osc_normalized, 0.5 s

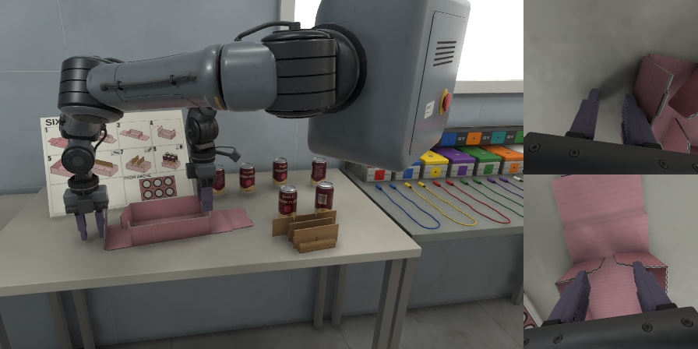R 448 43 70, 0 0 -100, -84 54 0, 57. L 612 288 22, 0 0 -100, -55 -83 0, 32. Base. Camera -229 675 511, 56 -74 -36, -79 -61 2

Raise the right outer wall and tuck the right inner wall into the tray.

[0.000, 0.000, 0.000, 0.000, 0.000, 0.000, -0.24, -0.009, -0.020, -0.026, -0.093, 0.071, 0.002, 0.32, 0.000, 0.000, 0.000]
